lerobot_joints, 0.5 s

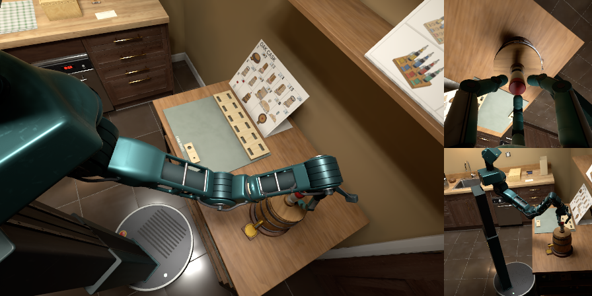R joints 56 51 89 19 -103 160, 411 -432 305, 0 0 -100, -90 43 0, 40, tips 0 -29 152, 24 14 152, -24 14 152. Torso joints 811. Base. Camera 51 -300 925, 45 22 -86, 60 -79 12
{"j1.pos": 56.2, "j2.pos": 50.9, "j3.pos": 89.2, "j4.pos": 19.4, "j5.pos": -103.5, "j6.pos": 160.0, "grip.pos": 27, "thumb_x.pos": 0.0, "thumb_y.pos": -29.5, "thumb_z.pos": 151.6, "index_x.pos": 23.9, "index_y.pos": 13.8, "index_z.pos": 152.0, "middle_x.pos": -24.0, "middle_y.pos": 13.8, "middle_z.pos": 151.9, "t1.pos": 811.5, "forward.pos": 0.0, "left.pos": 0.0, "turn_left.pos": 0.0}

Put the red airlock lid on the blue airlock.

{"j1.pos": 57.6, "j2.pos": 52.8, "j3.pos": 91.9, "j4.pos": 19.9, "j5.pos": -106.9, "j6.pos": 161.0, "grip.pos": 52, "thumb_x.pos": 0.0, "thumb_y.pos": -49.0, "thumb_z.pos": 152.4, "index_x.pos": 42.8, "index_y.pos": 25.0, "index_z.pos": 152.6, "middle_x.pos": -42.7, "middle_y.pos": 25.0, "middle_z.pos": 152.5, "t1.pos": 811.5, "forward.pos": -0.2, "left.pos": 0.0, "turn_left.pos": 0.0}
